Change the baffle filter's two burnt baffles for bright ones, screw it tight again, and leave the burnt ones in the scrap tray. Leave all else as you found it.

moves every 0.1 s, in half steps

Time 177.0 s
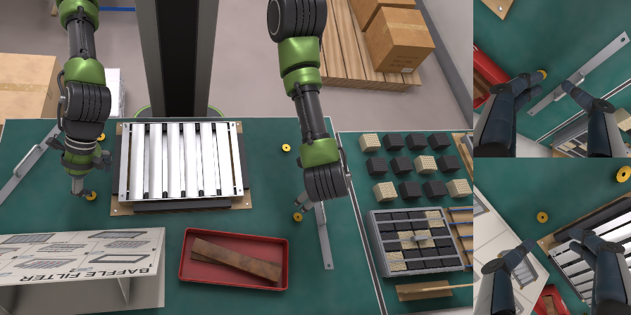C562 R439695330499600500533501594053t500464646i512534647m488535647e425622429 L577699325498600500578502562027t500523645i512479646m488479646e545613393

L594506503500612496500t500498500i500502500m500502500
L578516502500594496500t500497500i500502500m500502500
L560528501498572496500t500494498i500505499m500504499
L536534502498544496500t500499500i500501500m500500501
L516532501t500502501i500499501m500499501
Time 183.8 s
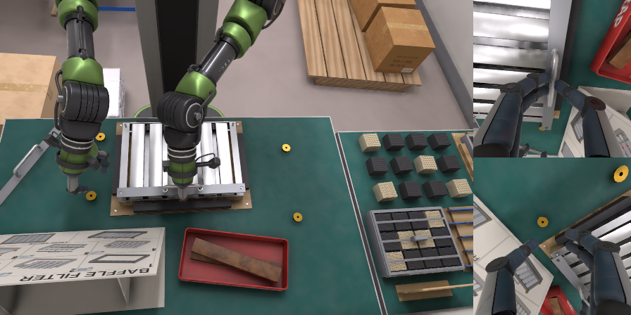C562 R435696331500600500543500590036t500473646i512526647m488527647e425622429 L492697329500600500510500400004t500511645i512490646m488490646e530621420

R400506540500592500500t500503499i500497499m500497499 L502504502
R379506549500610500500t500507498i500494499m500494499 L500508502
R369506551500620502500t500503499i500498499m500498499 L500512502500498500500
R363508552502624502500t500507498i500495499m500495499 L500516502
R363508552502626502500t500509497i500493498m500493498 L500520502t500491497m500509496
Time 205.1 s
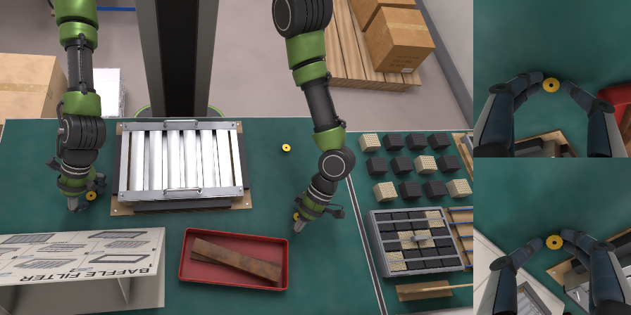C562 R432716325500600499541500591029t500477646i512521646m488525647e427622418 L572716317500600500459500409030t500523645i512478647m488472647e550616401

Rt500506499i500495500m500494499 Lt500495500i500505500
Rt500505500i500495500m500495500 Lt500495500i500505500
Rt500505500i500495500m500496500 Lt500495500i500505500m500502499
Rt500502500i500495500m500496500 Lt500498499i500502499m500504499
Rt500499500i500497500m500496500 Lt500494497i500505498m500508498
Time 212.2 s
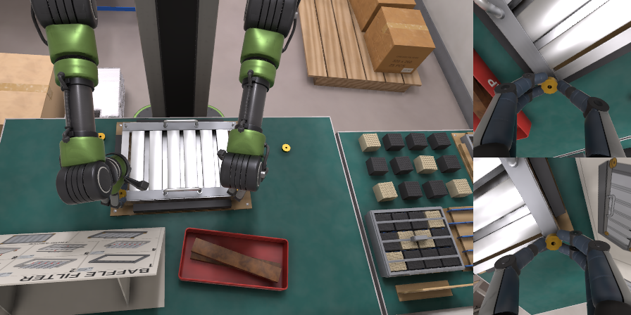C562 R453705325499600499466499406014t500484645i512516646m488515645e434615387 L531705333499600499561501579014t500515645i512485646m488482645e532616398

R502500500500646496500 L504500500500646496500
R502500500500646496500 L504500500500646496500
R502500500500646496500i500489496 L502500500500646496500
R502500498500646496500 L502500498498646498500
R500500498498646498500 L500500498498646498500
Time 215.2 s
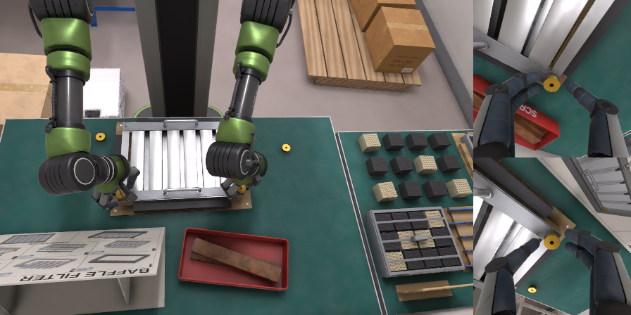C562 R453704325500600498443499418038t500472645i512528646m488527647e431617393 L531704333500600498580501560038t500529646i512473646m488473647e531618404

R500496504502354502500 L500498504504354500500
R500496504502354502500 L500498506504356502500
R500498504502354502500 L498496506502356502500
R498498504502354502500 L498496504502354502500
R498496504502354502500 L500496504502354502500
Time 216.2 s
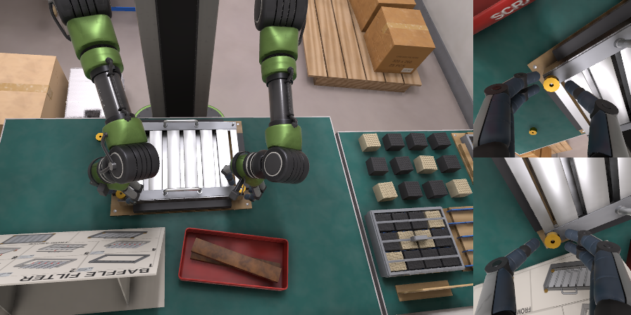C562 R453704325501600501599500487038t500472645i512528646m488527647e438618395 L530704333501600500410501544038t500529646i512473646m488473647e539618405

R498498502498354502500 L498496502500354502500
R500498502498354500500 L498498500498354502500
R500498502498354500500t500504501i500496501m500495500 L500498500498354500500t500494500i500504501m500505500
R500500500498356500500 L500500500498354500500
R500502500496360500500t500505500i500496500m500495500 L500502500498360500500t500494500m500505500
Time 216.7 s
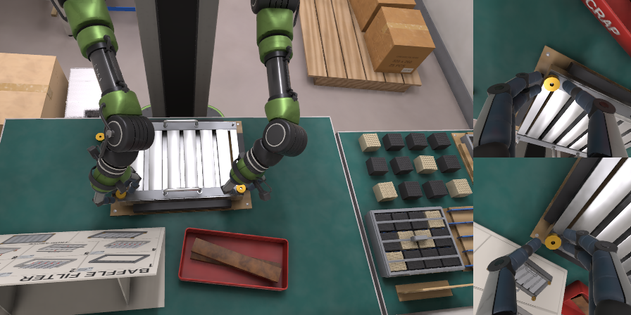C562 R453704325500600502563498577032t500475646i512525647m488523647e431621411 L530704333500600502416502446030t500524646i512476647m488477647e538622422

R502504500496368498500t500506500i500494500m500495500 L500504500496368500500t500494500i500506500m500505500
R500504498494396498500t500506500i500494500m500495500 L500504498494396500500t500494500i500506500m500505500
R500502498494436498500t500505500m500495500 L498502498494436500500t500494500i500506500m500505500
Rt500506500i500495500m500495500 Lt500500499i500506500m500505500
Rt500506500i500494500m500495500 Li500506499m500505500
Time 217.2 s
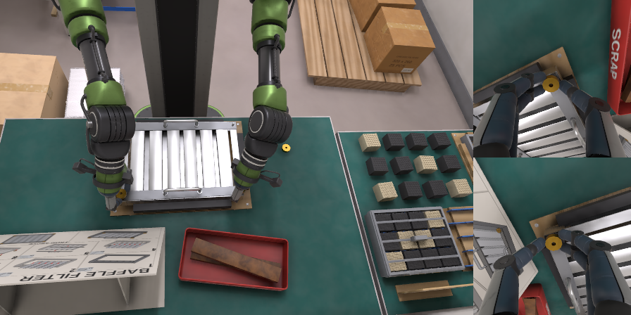C562 R453705324499600500512500599018t500482646i512518647m488518647e428622419 L530705332499600500457500410019t500519646i512482647m488483647e537622430

Rt500506500i500494500m500499500 Li500501499m500505500
Rt500502499i500499499m500498499 Lt500498500i500502499m500501500
R500500502500506500500t500508496i500495497m500493497 L500498500500506500500t500492498i500506498m500505498
R500500502500532500500t500513494i500491496m500489496 L500498500500532500500t500486495i500511496m500509496
R500500502500564500500 L500498502500564500500t500489496
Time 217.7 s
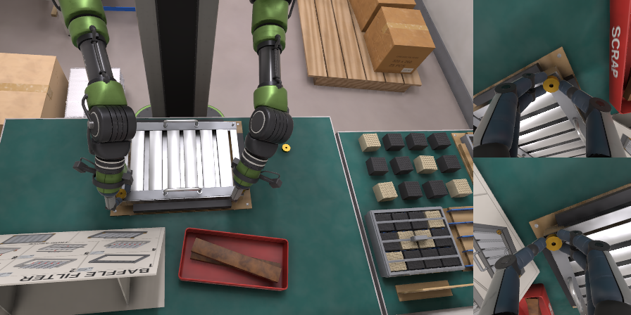C562 R453705324500600500521500598015t500484645i512516646m488517647e428622419 L530705332500600501450500413015t500517645i512484646m488485646e537622430

R500498502500598500500 L500498502500598500500
R500498504500622500500m500491497 L500498502500622500500t500489496i500510497
R498498502500636502500t500513494i500491497m500490496 L498498502498636502500t500487495i500511496m500509496
R498498502500642502500t500515494i500490497m500489496 L498498502498642502500t500486495i500512496m500510496
R500498502500644502500t500516493i500489496m500487496 L498498502500644502500t500485494i500513495m500511496
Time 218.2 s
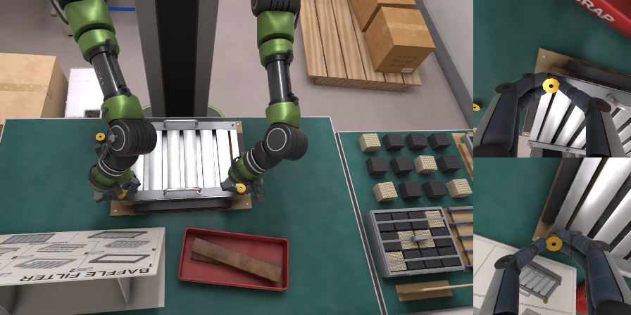C562 R453705325501600500588499548014t500484645i512516646m488516646e433621409 L530705333501600500402501481015t500517645i512485646m488486646e538621419

R500498502500644502500 L500498502502646502500
R500498502502644502500 L500498504502646502500
R500498502502646502500 L500498504504646502500
R502498502504646502500 L500498504504644500500
R502498502504646500500 L500496504504644500500
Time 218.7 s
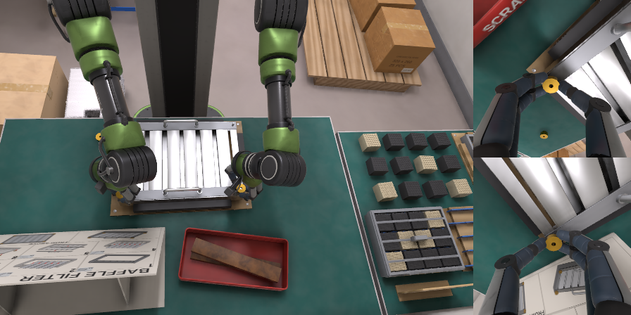C562 R453705325500600499587499451014t500484645i512515646m488516647e438617393 L530705333500600499432501574014t500517644i512485646m488486646e538617402

R502496502502644500500 L500496504502644500500
R502496500502644500500 L500498502502644500500
R502496500502644500500 L500498502502644498500
R500496500502646498500 L500498502502646498500
R500498500502646498500 L500498502502646496500
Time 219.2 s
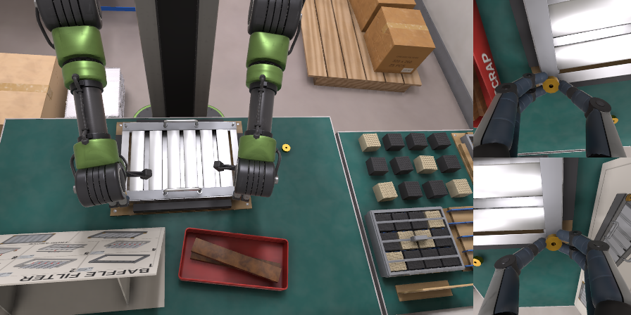C562 R453705325499600499506499400014t500484645i512515646m488516647e436614385 L531705333499600499526501597014t500517644i512485646m488486646e534615396

R500498498502646496500 L500498502502646496500
R500496498500646496500 L500498502500646496500
R500496498500646496500 L500498502500646496500
R500496498500646498500 L500498502500646498500
R500496498500646498500 L500498502500646498500
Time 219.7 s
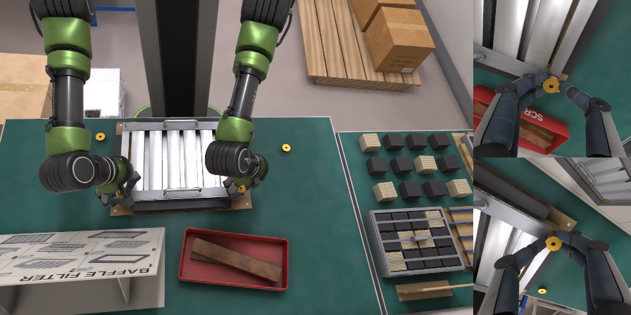C562 R454705325499600500418499442014t500484645i512515646m488515647e430618394 L531705333498600500595502530014t500517644i512485646m488486646e531618405

R500496498500646498500 L500498502498646498500
R498496498498646496500 L500498502498646496500
R498496500498646496500 L500498502496646498500
R498496500496644498500 L500498502496644498500
R498496500496632498500 L500498502496632498500
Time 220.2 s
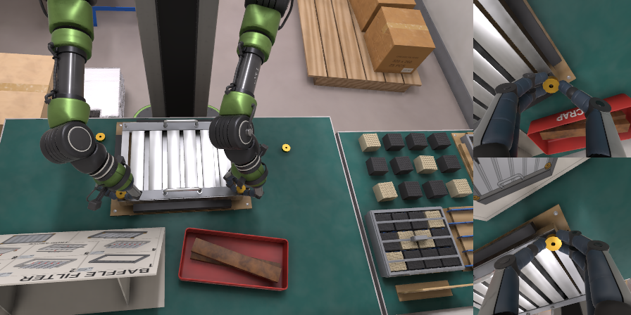C562 R454705325499600501407498538014t500484645i512515646m488515647e428621411 L531706332499600502576502435014t500517644i512485646m488486646e534622422

R498496500496616498500t500512495i500493497m500491496 L500498502496616498500t500489496i500510496m500508497
R498496500496588498500t500504499i500498499m500497499 L500496502496588498500t500496499i500503499m500503499
R500496500496562498500t500499500i500501500m500501500 L500496502496562500500t500501500i500499500m500499500
R500496500496536500500t500498500i500502500m500502500 L502498502496536500500t500502500i500498500m500498500
Rt500497500i500503500m500503500 L502498500t500503500i500497500m500497500
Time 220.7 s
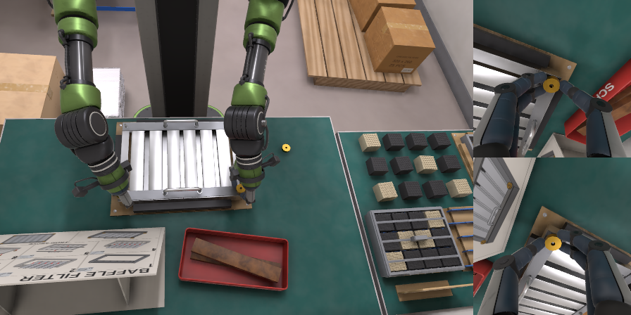C562 R453705324500600500438500579019t500481645i512517646m488518647e427622419 L530705332500600501534501406019t500519645i512483647m488484646e536622430

Rt500497500i500504500m500504500 Lt500504500i500496500m500496500
Rt500490500i500511500m500511500 Lt500509500i500490500m500488500
Rt500492500m500509500 Lt500507500m500487500
Rm500506500 Lm500491500
Ri500503501 Lm500497500
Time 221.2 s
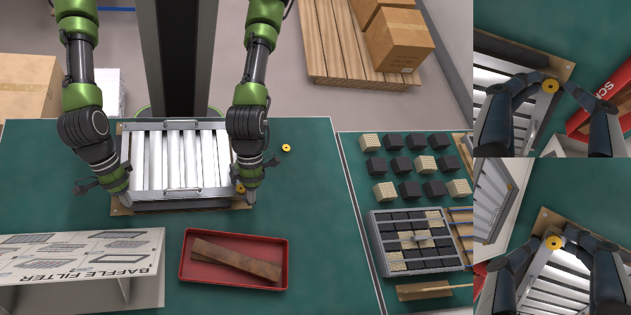C562 R453705324500600500439500579037t500472646i512527646m488527647e427622419 L531705332500600500533500406037t500527645i512474647m488472647e536622430

R500498502500484500500 L498498504500484500500m500501500
R500496502500454500500 L500494504500454500500
R500494502500418500500i500499500 L500492504500418500500
R500492502500388500500 L500492502500388500500
R502492502500368498500 L502494500500368498500
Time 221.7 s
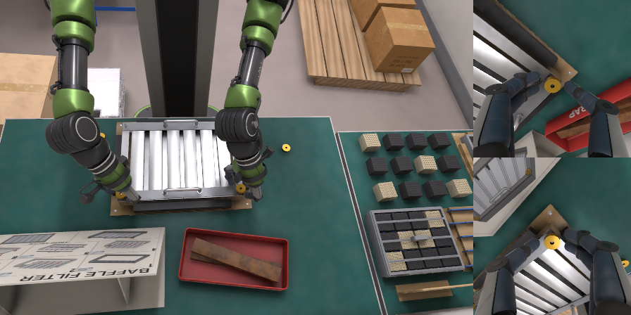C562 R453705325499600500410499544038t500472646i512527647m488527647e428622415 L531705333499600501571501430038t500528645i512473647m488472647e536622427

R502494500500358498500 L502494498500358498500
R502496500500354498500 L502496500500354498500
R502496502500354498500 L502496502500354498500
R502496504502354498500 L502496504502354498500
R502496506502354498500 L502496504502354498500
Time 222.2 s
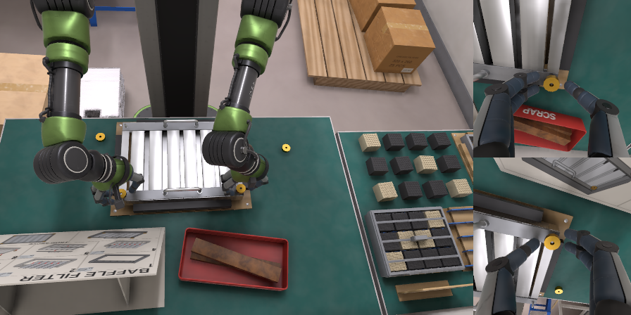C562 R453704325500600498415499447038t500472646i512527647m488527647e429619399 L531704333499600499597501524038t500528645i512473647m488473647e532620411

R500496506504354500500 L500496504502354498500
R500496504504354500500 L500498506504354500500
R498496504502354502500 L500498506504354500500
R498496504502354502500 L500498506504354502500
R498498504502354502500 L498496504502356502500
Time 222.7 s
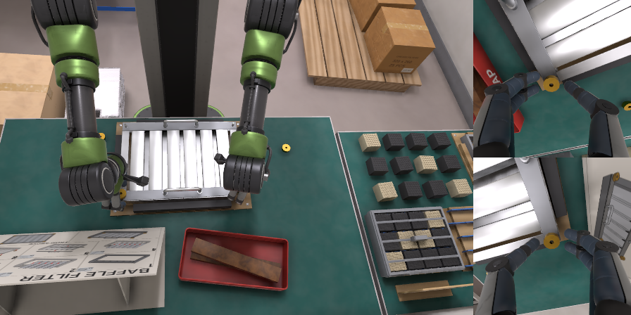C562 R453704325501600499501499400038t500472646i512527647m488527647e434615387 L531704333500600499530501595038t500528645i512473647m488473647e533616397

R498498504502356502500 L498496504502356502500
R498496504502356502500 L498496504502354502500
R498496504500354502500 L500498504502354502500
R500498502500354502500 L500498502502354502500
R498498502500354504500 L498498502502354502500
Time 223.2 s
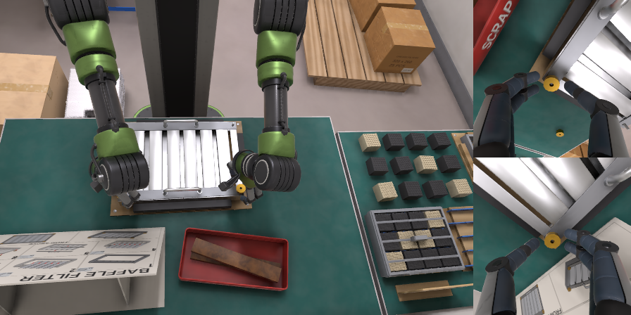C562 R453704325501600500585499448038t500472646i512527647m488527647e438616390 L530704333501600499435501576038t500528645i512473647m488473647e538616399

R498498502498354504500 L498496502500354502500
R498498502498354502500 L498496502500354502500
R498498502498354502500 L498498502500354502500
R500498502498354502500 L498498502498354502500
R500498500498354502500t500505500i500494500m500494500 L498498500498354500500t500496500i500505500m500505500
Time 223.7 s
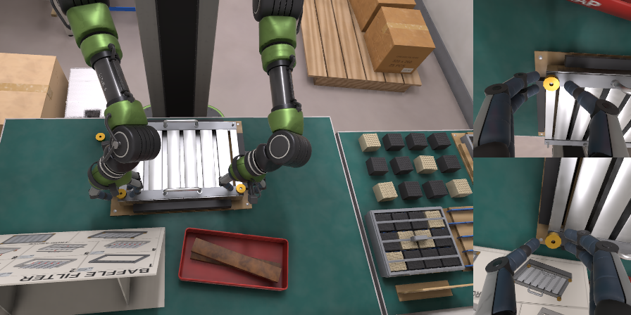C562 R453704325500600501593499536038t500472646i512527647m488527647e434620405 L530704333501600501400501494038t500528645i512473647m488473647e538621415

R500500500498354500500 L500500500498354500500
R500502500496360500500t500505500i500494500 L500502500496360500500i500505500m500505500
R500504500496368498500t500505500i500494500m500494500 L500504500496368500500t500496500i500505500m500505500
R500504498496396498500t500505500i500494500m500494500 L500504498494396500500t500496500i500505500m500505500
R500502498494436498500t500505500i500494500m500494500 L500502496494436500500i500505500m500505500
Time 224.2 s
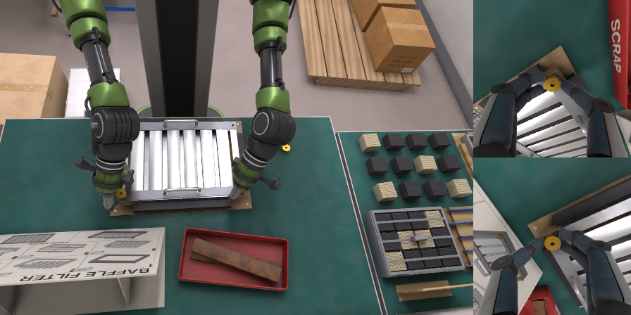C562 R453705325499600502520499598021t500480646i512518647m488518647e428622417 L530705333500600501451501413024t500522645i512480647m488480647e537622429

Rt500505500i500494500m500494500 L500500498t500496500i500505500m500505500
Rt500505500i500499499m500499499 Lt500496500i500505500m500505500
Rt500502499i500496498m500496498 Li500505500m500505500
Rt500508497i500492497m500492497 Lt500501500i500501499m500501499
R500500500500504500500t500513494i500487495m500487495 L500500502500504500500t500495498i500505498m500505498
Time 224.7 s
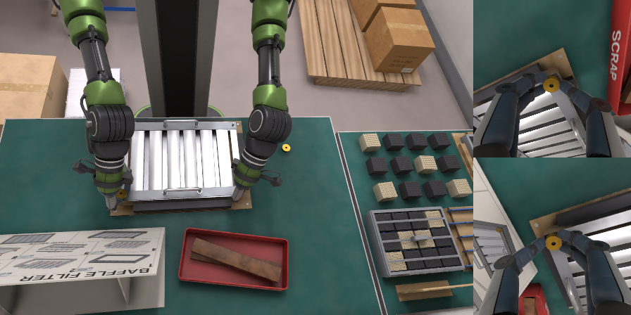C562 R453705324500600500512500599016t500483645i512516647m488516647e428622419 L530705332500600500458500409019t500519645i512484647m488483647e537622430

R500498500500530500500t500515493i500486495m500486495 L500500502500532500500t500489495i500509496m500509496
R500498502500564500500m500486495 L500500502500564500500t500484494i500512496m500512496
R500498502500598500500t500514494 L498498502500598500500i500511496m500511496
R500498502500622500500 L498498502500622500500
R498498502500636502500 L498498504500636502500
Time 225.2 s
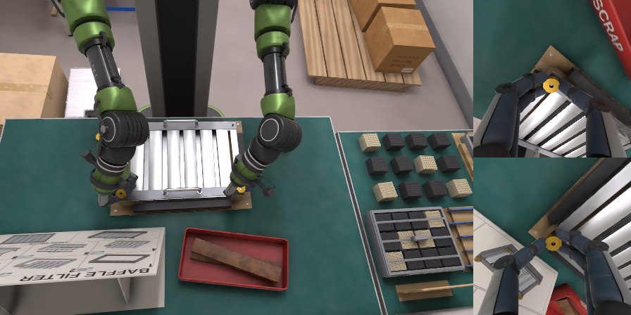C562 R453705325501600501562499578014t500483645i512515646m488515646e430622414 L530705333501600501417501445015t500517644i512485646m488485646e537622425

R498498502500642502500 L498498504500642502500
R498498502500644502500 L498498504500644502500t500489496i500509497m500508497
R500498502500646502500 L500498504502644502500t500487495i500510496m500509496
R500498502502646502500 L500498504502644502500i500511496m500510497
R500498502502646502500 L500498504502644502500t500489496i500509497m500508497
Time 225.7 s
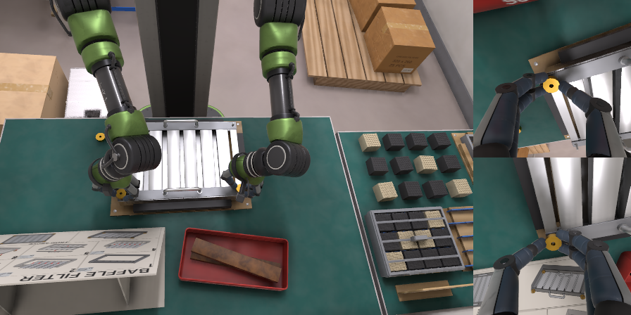C562 R453705325501600499600499499014t500483645i512515646m488515646e437619399 L530705333501600499405501532015t500517644i512485646m488485646e539619408

R500498502504644502500 L500498504502644502500t500487495i500510496m500509497
R500498502504644500500 L500498504504644500500t500489496i500509497m500508497
R500496502504644500500 L500498504504644500500t500491497i500508497m500507498
R500496502502644500500 L500498504502644500500
R500498502502644500500 L502498504502644500500
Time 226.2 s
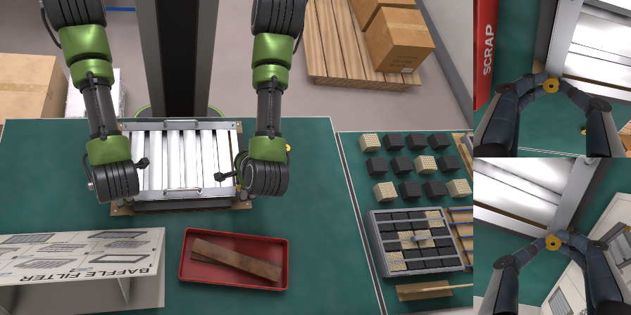C562 R453705325500600499544499410014t500483645i512515646m488515646e438614386 L531705333500600499487501599015t500517644i512485646m488485646e536615396

R502498502502646498500 L502498504502642498500i500508497
R502498500502646498500 L502498502502642498500
R500498500502646496500 L502498502502644498500t500489496i500510496m500509497
R500496500500646496500 L502498502502644498500t500488495i500511496m500510496
R502496500500646496500 L502498502500644498500t500487495i500512496m500511496
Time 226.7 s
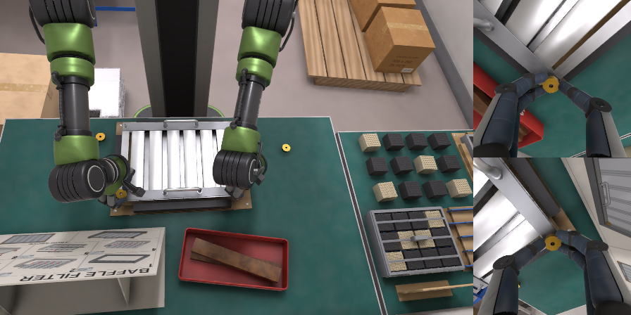C562 R453705325499600499448499415014t500483645i512514646m488514646e432616388 L531705333499600500577501564015t500517644i512485646m488485646e532616400

R502496500500646498500 L500498502500644498500
R502498500500646498500 L500498502500644498500
R500496500500646496500 L500498500498644498500
R500496500498646496500 L500498500498646498500
R500496500498646498500 L500498502498646500500
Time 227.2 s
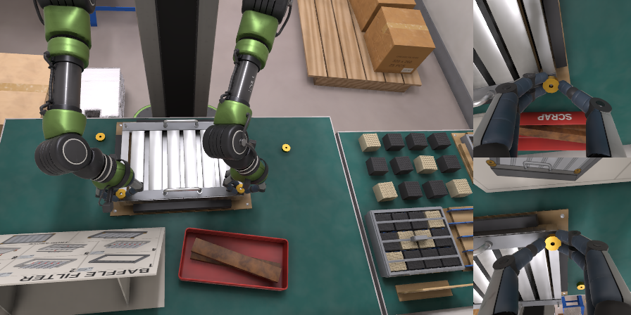C562 R453706325499600501400499499014t500483645i512514646m488514646e428620404 L531706332499600501595501469015t500517644i512485646m488485646e533621415

R500498500498644498500 L500498502498642500500
R500496500496632498500 L500498502496630500500
R500496500496616498500t500512496i500492497m500492497 L500498502496614500500t500490496i500508497m500508497
R500496498494588498500t500504499i500497499m500497499 L500498500496588500500t500497499i500503499m500503499
R500496498496562498500t500499500i500501500m500501500 L500498500496560500500t500501500i500499500m500499500
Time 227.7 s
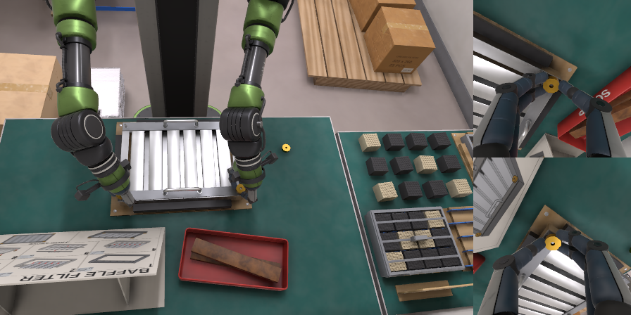C562 R453705325500600501431499572016t500482645i512515646m488515647e427622417 L531705332501600501543501410016t500518644i512485646m488485646e536622428

R500496498496536500500t500498500i500502500m500502500 L500498500496534502500t500502500i500498500m500498500
Rt500497500i500503500m500503500 L500498500498516502500t500503500i500497500m500497500
R502498500t500496500i500504500m500503500 Lt500504500i500496500m500496500
Rt500491500i500512500m500510500 Lt500509501i500489500m500489500
Rt500493500i500513499m500511499 Lt500507501i500491500m500488500
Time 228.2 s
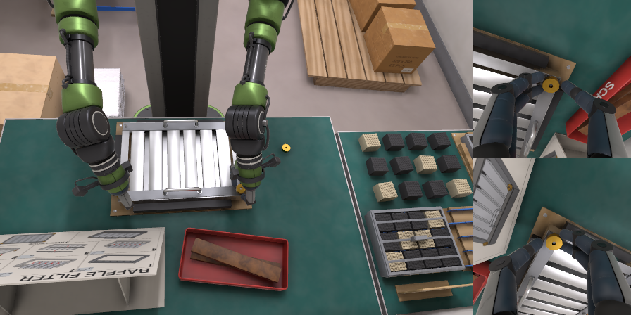C562 R453705324500600500439500580030t500475645i512523647m488523647e427622419 L531705332500600500533500406030t500525645i512478647m488477646e536622430

Ri500509499m500508499 L500498502m500492500
Ri500503500m500503500 Lm500498500
R500498504500484500500i500499500 L500496502500484500500
R500496504500452500500 L500494504500454500500
R500494502500418500500i500499500m500499500 L500494502500418500500
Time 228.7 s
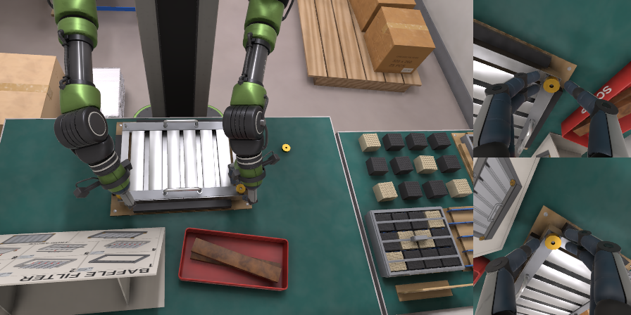C562 R453705325499600500429499570038t500472645i512528646m488528647e427622418 L531705333500600501546501411038t500528645i512473647m488473646e536622429

R500492502500388500500 L500494502500388500500
R502492500500368498500 L502494500498368500500
R502494500500358498500 L502494500498358498500
R502496500500354496500 L502496500500354498500
R502496502500354498500 L502496502500354498500
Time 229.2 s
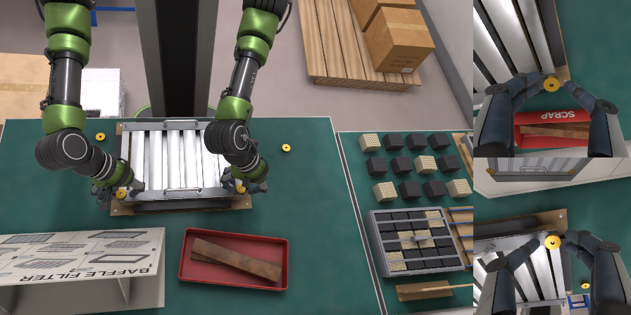C562 R453705325499600499401499485038t500472645i512528646m488527647e428621406 L531705333499600499599501483038t500528645i512473647m488473646e533621418

R500496504502354498500 L502496504502354498500
R500496506502354500500 L500496504502354498500
R500496506504354500500 L500496504504354498500
R500496504504354500500 L500496506504354500500
R500496504504354502500 L500496506504354500500
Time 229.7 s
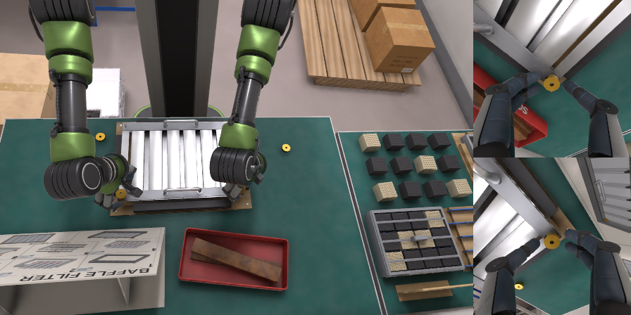C562 R453704325501600499461499408038t500472645i512528646m488527647e432616390 L531704333500600498566501575038t500528645i512473647m488473646e531617401

R500496504502354502500 L500498506502354502500
R500498504502354502500 L500498504502354502500
R498498504502356502500 L500496504502354502500
R498496504500356502500 L498496504502354502500
R498496504500354502500 L498498504502356502500
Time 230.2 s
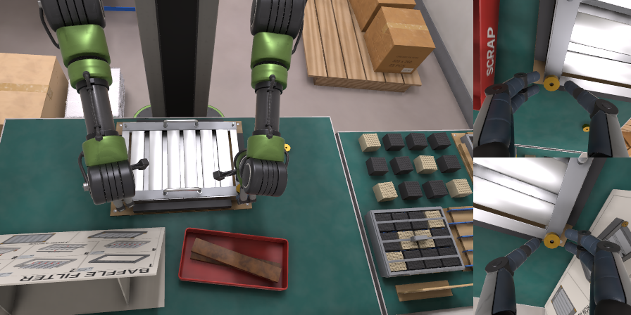C562 R453704325501600500558499418038t500472645i512528646m488527647e438615386 L530704333501600499470501595038t500528645i512473647m488473646e536615396

R498498502500354502500 L498498504502356502500
R498498502500354504500 L498498502500354502500
R498498502500354504500 L498498502500354502500
R498498502500354502500 L498496502500354502500
R498498502498354502500 L498496500498354502500
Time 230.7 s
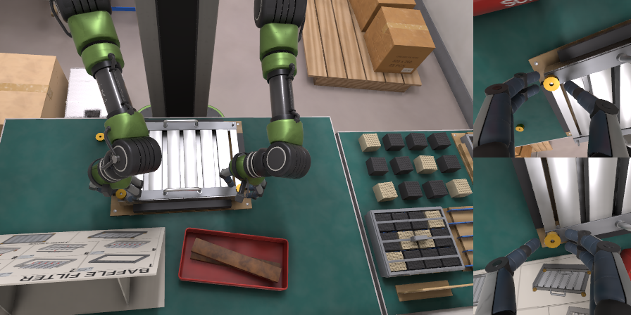C562 R453704325501600501600499507038t500472645i512528646m488527647e437618398 L530704333501600501403501525038t500528645i512473647m488473646e539619408

R498498502498354500500 L498498500498354502500
R500498502498354500500t500504500i500496500m500495500 L498498500498354502500t500495500i500505500m500505500
R500500500496354500500 L500500500498354502500
R500502500496360500500t500504500m500495500 L500502500496358500500t500495500i500505500
R502504500496368500500t500504500i500496500m500495500 L500504500496368500500t500495500i500505500m500505500
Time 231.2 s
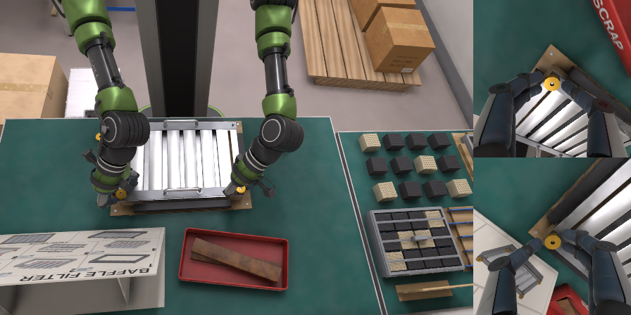C562 R453705325499600502547498588030t500476645i512524646m488523647e430622414 L530705333500600502428502431028t500523645i512478647m488477646e537622424

R500504498496396498500t500504500i500496500m500495500 L500504498496396500500t500495500i500505500m500505500
R500502498494436498500t500504500m500495500 L500502498494436500500t500495500i500505500
Rt500504500i500496500m500495500 Lt500501500i500505500m500505500
Rt500504500i500496500m500495500 L500500500i500505500m500505500
Rt500504501m500499500 Li500505500
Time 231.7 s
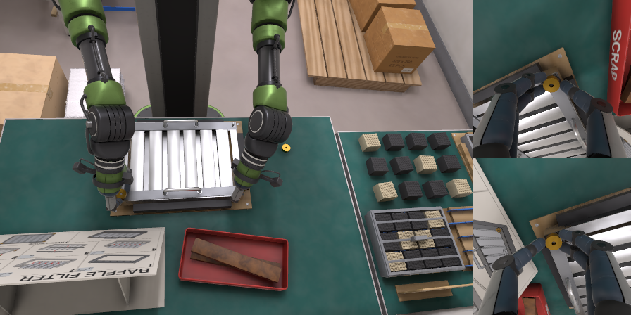C562 R453705324500600500512500599019t500482645i512519646m488517647e428622419 L530705332499600500458500409021t500521646i512484647m488483647e537622430

Rt500504501i500496501m500501500 Lt500497499i500502499m500501499
R500500500500500500500t500502499i500499500m500497499 Lt500490497i500506498m500505498
Rt500508496i500494498m500491497 Lt500484494i500510495m500510496
R500500502500504500500t500510494i500492496m500488496 L500498500500506500500t500484494i500512495m500512496
R500500502500530500500t500510496i500492497m500490497 L500498502500532500500i500513495
